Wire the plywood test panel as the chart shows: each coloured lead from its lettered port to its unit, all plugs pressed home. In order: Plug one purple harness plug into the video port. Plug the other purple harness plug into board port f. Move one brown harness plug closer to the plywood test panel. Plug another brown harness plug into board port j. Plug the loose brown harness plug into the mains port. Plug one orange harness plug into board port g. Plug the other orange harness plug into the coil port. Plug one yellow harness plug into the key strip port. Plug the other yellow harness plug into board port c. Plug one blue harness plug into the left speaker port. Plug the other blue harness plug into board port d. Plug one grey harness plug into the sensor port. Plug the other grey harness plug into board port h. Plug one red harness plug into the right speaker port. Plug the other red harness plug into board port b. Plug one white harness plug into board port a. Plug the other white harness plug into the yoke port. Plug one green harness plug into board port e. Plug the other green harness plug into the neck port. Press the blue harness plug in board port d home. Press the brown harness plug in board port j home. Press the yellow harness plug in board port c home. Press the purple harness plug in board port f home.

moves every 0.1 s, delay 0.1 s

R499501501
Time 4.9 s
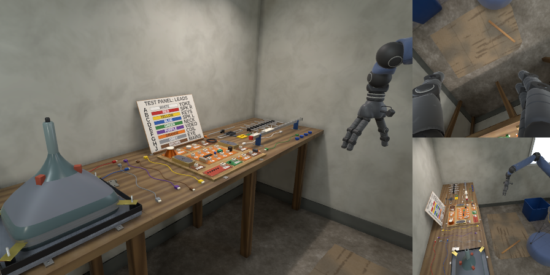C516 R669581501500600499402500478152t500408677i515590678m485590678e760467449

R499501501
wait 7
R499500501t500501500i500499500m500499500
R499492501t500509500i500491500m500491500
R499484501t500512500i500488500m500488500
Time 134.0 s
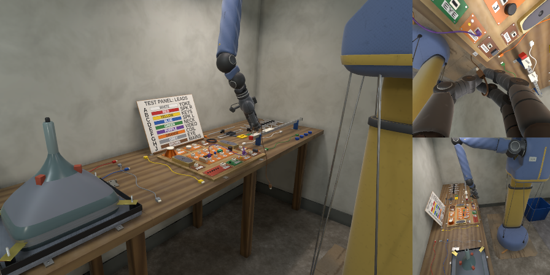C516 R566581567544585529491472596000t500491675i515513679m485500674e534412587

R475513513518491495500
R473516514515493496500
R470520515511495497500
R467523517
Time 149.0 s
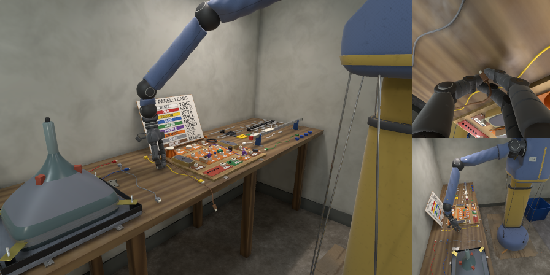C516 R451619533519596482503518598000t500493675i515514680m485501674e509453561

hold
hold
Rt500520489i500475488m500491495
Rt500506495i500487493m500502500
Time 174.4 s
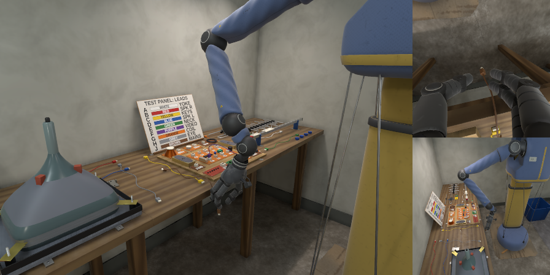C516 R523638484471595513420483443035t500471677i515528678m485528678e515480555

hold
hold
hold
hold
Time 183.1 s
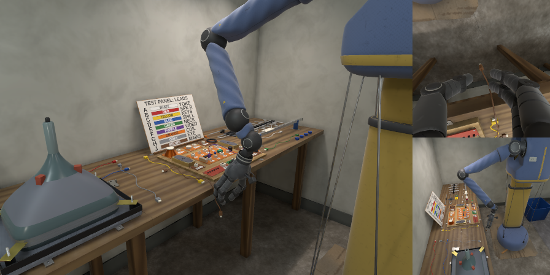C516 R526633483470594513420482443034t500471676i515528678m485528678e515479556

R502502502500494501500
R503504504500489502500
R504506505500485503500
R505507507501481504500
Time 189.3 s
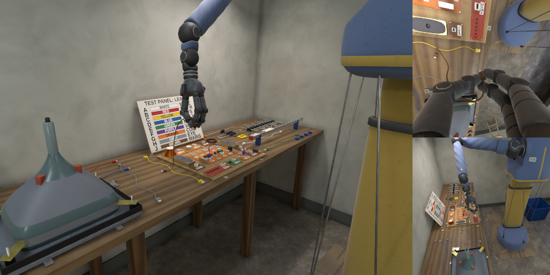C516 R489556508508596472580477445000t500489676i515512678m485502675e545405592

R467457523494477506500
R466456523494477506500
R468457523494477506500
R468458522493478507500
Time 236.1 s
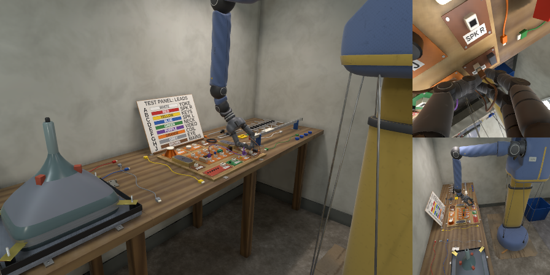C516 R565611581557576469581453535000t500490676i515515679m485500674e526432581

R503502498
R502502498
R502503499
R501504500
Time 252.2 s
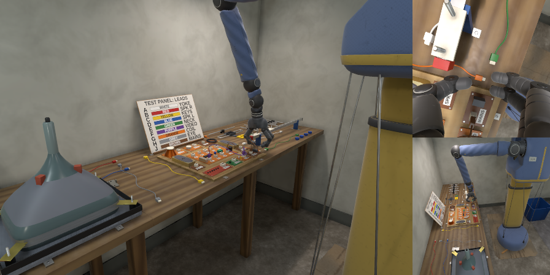C516 R581618601514598513586494450034t500471659i515528660m485528660e528433583

R503516503501502500500
R502511501
R501505501500501500500
hold
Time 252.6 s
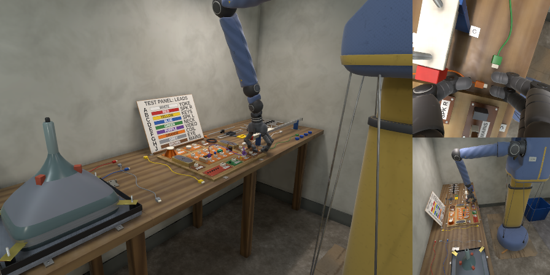C516 R582624602515598513585494448034t500471659i515528660m485528660e528438582

hold
hold
hold
R500502499
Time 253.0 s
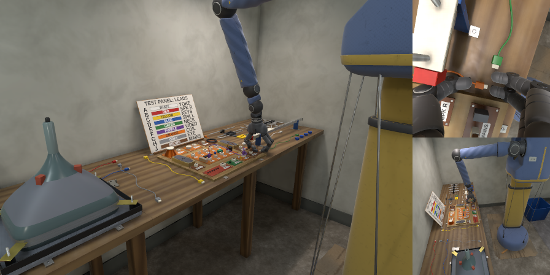C516 R582624602515598513585494447034t500471659i515528660m485528660e528438582

R500504499
R501506499
R501507499
R501499499
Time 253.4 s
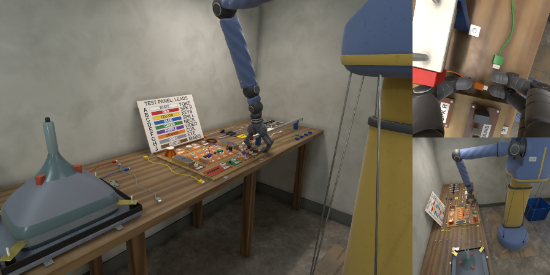C516 R581625602515598513585494447034t500471657i515528660m485528660e528439582

Rt500499502
hold
hold
hold
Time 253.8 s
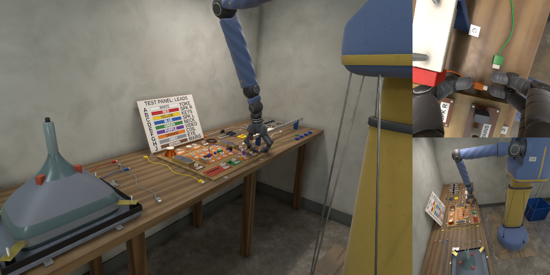C516 R581625602515598513585494447035t500470658i515528660m485528660e528438582

hold
R501500499t500502500i500499500m500499500
Rt500505498i500497499m500497499
R501499499t500503500i500497500m500497500
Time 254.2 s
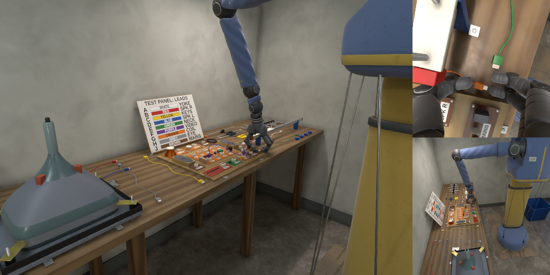C516 R582624602515598513585494447032t500472658i515527660m485527660e528438582

Rt500503499i500497499m500497499
R501499500t500509496i500492497m500492497
Rt500499500i500499500m500499500
Rt500505499i500495499m500495499
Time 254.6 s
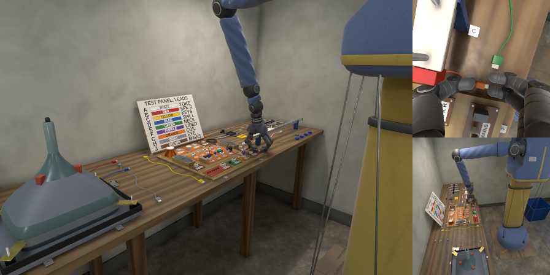C516 R582624602515598513585494447020t500478656i515521658m485521658e528438582

Rt500506499i500494499m500494499
R500500499t500505498i500495499m500495499
Rt500496502i500504502m500502501
Rt500495503m500502501
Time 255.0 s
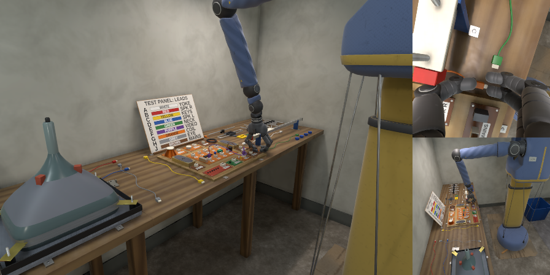C516 R582624602515598513585494447017t500479657i515518658m485521659e528438582

Rt500495503
Rt500498501
hold
hold
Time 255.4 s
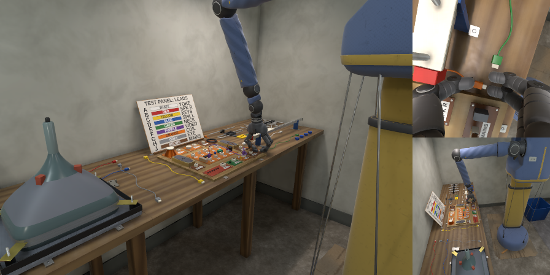C516 R582624602515598513585494447025t500475659i515523660m485523660e528438582

hold
R500497499
R499491499
R498483498
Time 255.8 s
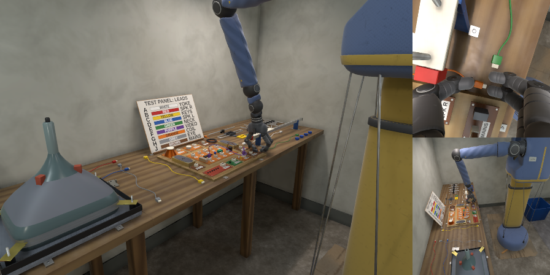C516 R581622602515598513585494447025t500475659i515523660m485523660e528436583

R498474497t500497500i500503500m500503500
R498464497
R498457497500499500500
R496454494500497500500
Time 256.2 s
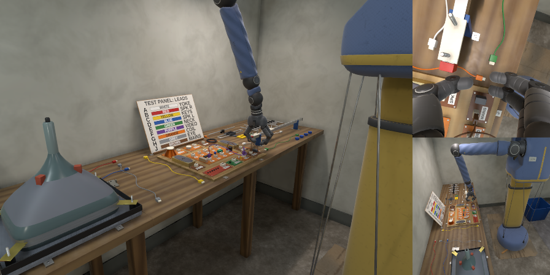C516 R580608601515598513585494448030t500473659i515525660m485526660e528421583

R493457490500495500500t500498500i500503500m500502500
R492467489499492499500m500502500
R492481489499491499500i500502500
R495499493500492500500
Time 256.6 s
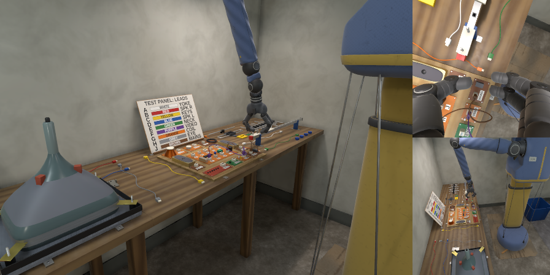C516 R577594597514598514590493457034t500471659i515528660m485528660e529406583

R499514499500494500500
R504528504
R507536508
R508537508
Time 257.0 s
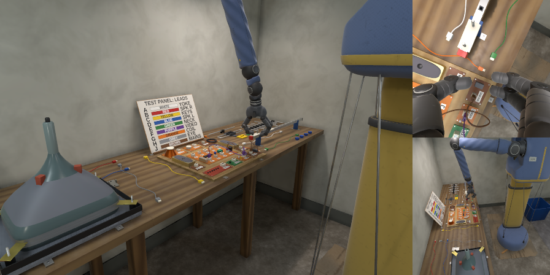C516 R578604598514598515592493462034t500471659i515528660m485528660e528416583

R507532507
R505524504
R503516501
R502508500
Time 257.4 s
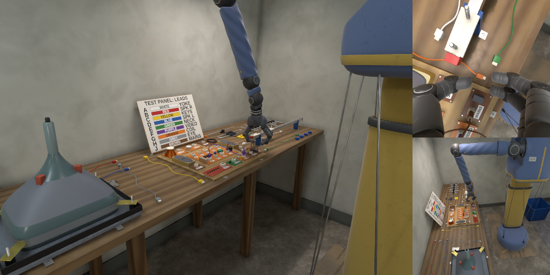C516 R580614600514598515592493461034t500471659i515528660m485528660e528428583

hold
hold
hold
R501505500500504500500
R502511501500509500500
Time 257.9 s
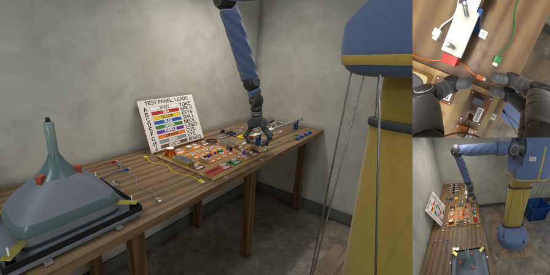C516 R580615601513598515592493461034t500471659i515528660m485528660e528429583

R503517502500513501500
R504520503500513501500
R504517502500509500500
R502512501
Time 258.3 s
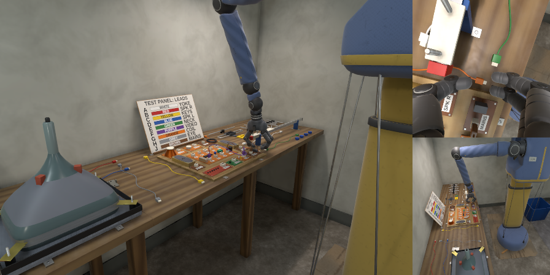C516 R581622602515598512584494446034t500471659i515528660m485528660e528436583

R500506500501501500500
hold
hold
hold
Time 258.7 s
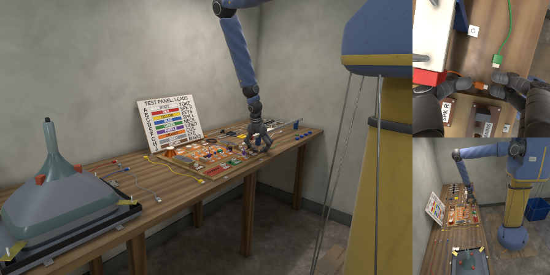C516 R581624602516598513583494444034t500471659i515528660m485528660e528438582

hold
R501501500
R501503500
R501505499
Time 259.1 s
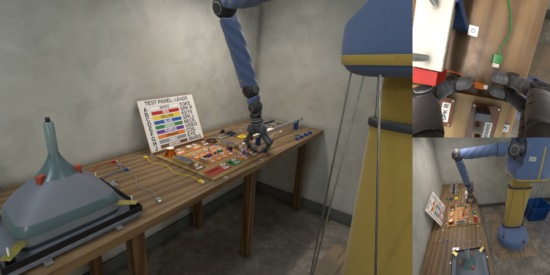C516 R581624602516598513583494444034t500471659i515528660m485528660e528438582

R501506499t500499500
R501499499
hold
Rt500499501
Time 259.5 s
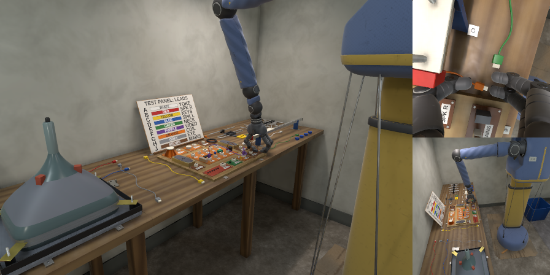C516 R581624602516598513583494444035t500470658i515528660m485528660e528438582

Rt500500501
hold
hold
Rt500505500i500495500m500495500
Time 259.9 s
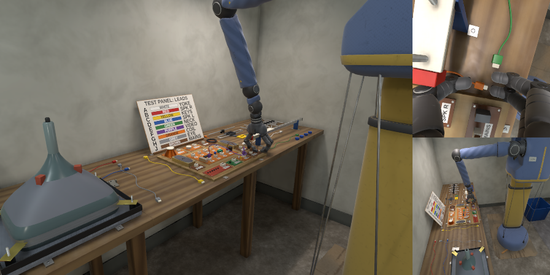C516 R581624602516598513583494444035t500470659i515528660m485528660e528438582

hold
Ri500495500m500495500
Rt500503500i500495500m500499500
Ri500495500
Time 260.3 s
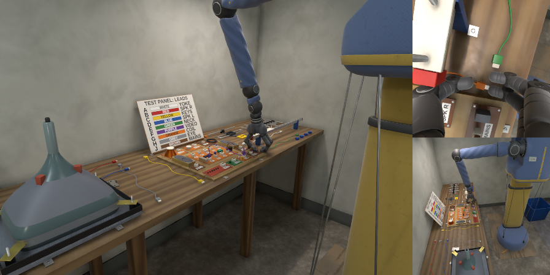C516 R581624602516598513583494444027t500474659i515522660m485525661e528438582

Rt500504499i500495500m500500499
Rt500499499i500495500
Ri500495500
Ri500495500
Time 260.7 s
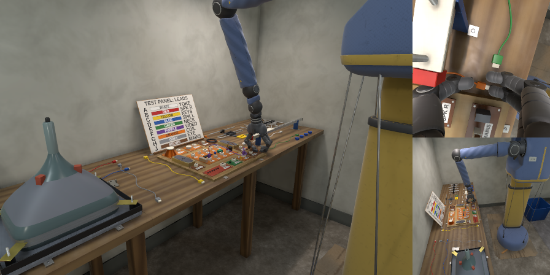C516 R581624602516598513583494444024t500474659i515517660m485525660e528438582

Ri500495500
Ri500495500
Ri500495500
Ri500495500
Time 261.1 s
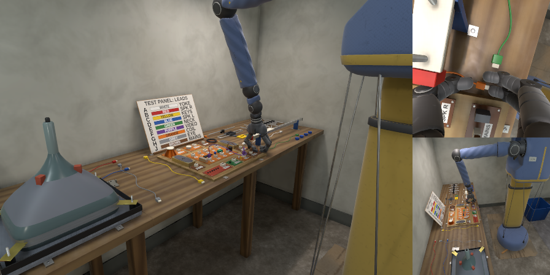C516 R581624602516598513583494444022t500473658i515511660m485525660e528438582

Ri500495500
Ri500495500
Ri500495500
Rt500504500i500500499m500498500
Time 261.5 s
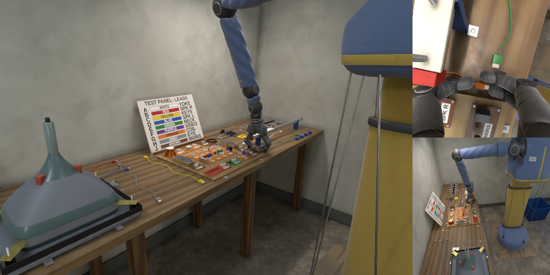C516 R581624602516598513583494444019t500473658i515505660m485525660e528438582

Rt500506499i500499498m500496499
Rt500507499
Ri500498500m500496499
Ri500498500
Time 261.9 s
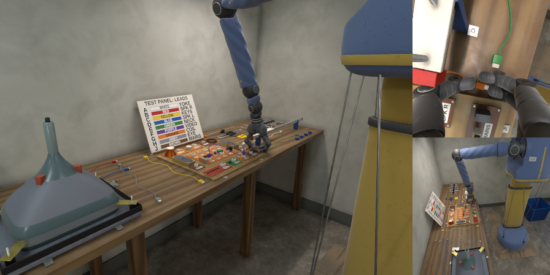C516 R581624602516598513583494444012t500479658i515504659m485523660e528438582

Rt500503499i500498500m500496499
Rt500503499
Rt500503499i500498500m500496499
Rt500503499m500496499
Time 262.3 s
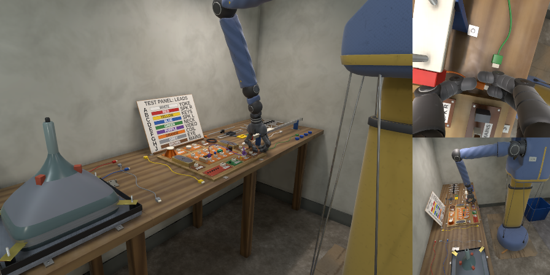C516 R581624602516598513583494445009t500480658i515502659m485522659e528438582

hold
Rt500503499i500499500m500495499
R501502499t500503499
Ri500499500
R500501500t500504499
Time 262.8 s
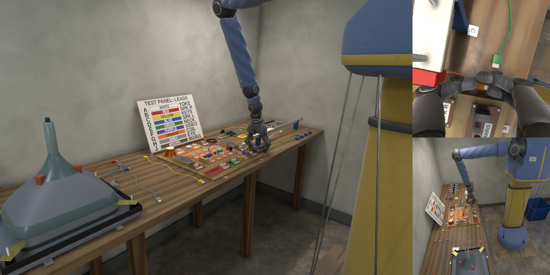C516 R581624602516598513583494445008t500481658i515500659m485522660e528438582

hold
hold
R501502499
hold
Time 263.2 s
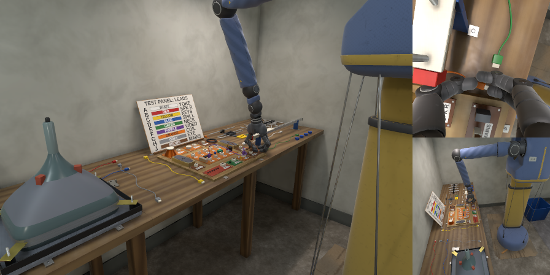C516 R581624602516598513583494445007t500481658i515500659m485522660e528438582

hold
R501499499
R502498498
R507497495m500495499
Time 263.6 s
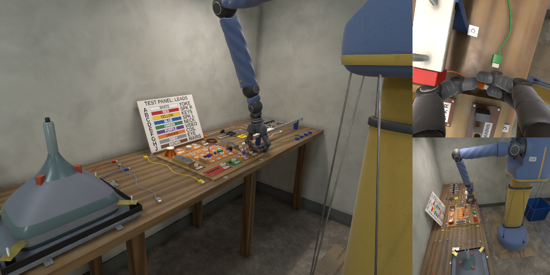C516 R581624602516598513583494444006t500482658i515500659m485522660e528437582

R512496490t500502499i500501500m500496499
R518496484i500501501
R523496479t500501499m500497499
R527497476500499500500
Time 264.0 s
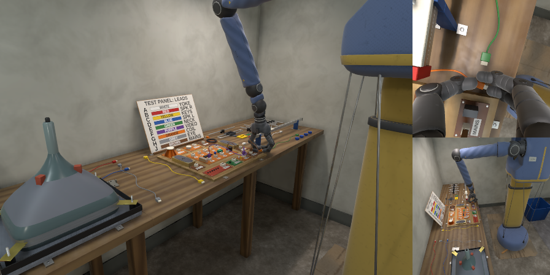C516 R588622596516598513583494445007t500481659i515501659m485521660e528438583

R530498473t500502499
R531499472
R531498472
R532496471
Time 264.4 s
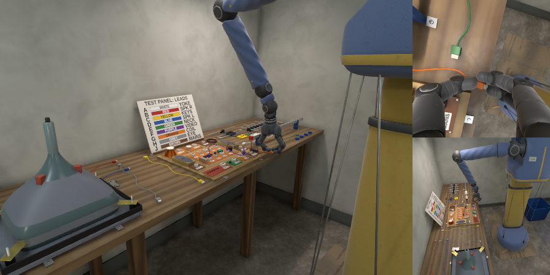C516 R600621585516598513583494445007t500481659i515501659m485521660e529443582

R533496469500499501500
R532500470501499502500
R531505472502500503500
R527514475504500505500
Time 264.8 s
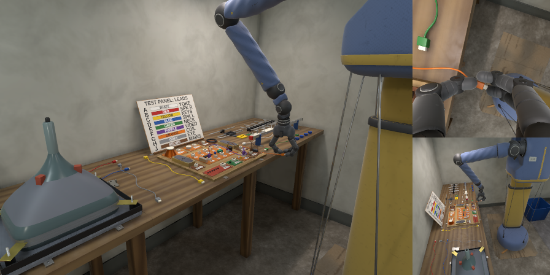C516 R612620574514598514584496446007t500481659i515501659m485521660e530449582

R523523478506500507500e509549492
R517531484508500508500e512555489
R511535489510500510500
R506533495509500509500t500503498i500500499m500497499
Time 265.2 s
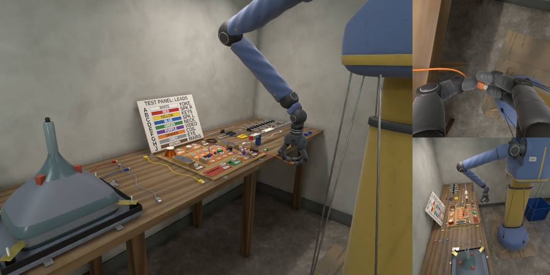C516 R620632566503597525584511446007t500481659i515501659m485521660e537475578

R502528497508500508500i500499499m500496499
R499521500506500506500
R499514500504500504500
Rm500497499
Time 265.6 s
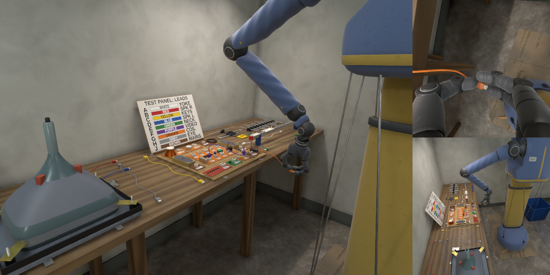C516 R620641566495594533582523448007t500481658i515500659m485521660e541487575

R500502500501500501500t500502499i500501501
hold
hold
Rm500498499
